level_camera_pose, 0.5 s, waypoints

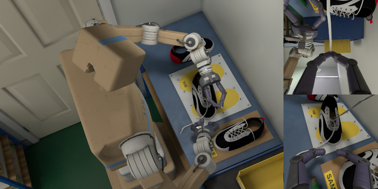R 110 1590 562, 12 67 73, 99 -14 -4, 24, tips 0 -21 130, 0 20 130. L 165 1423 583, 32 31 -90, 94 0 33, 0, tips 0 6 146, 0 -4 147. Base. Camera 1660, -11 90 41, 99 12 0
R527897390512567573599486496024t500500500i500500500 L541856396532531410594500533000t500500500i500500500 B500500500

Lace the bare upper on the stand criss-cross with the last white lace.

R523890391526548584545417534023t500501500i500500501 L543856396535531412593500537000t500474484i500538472
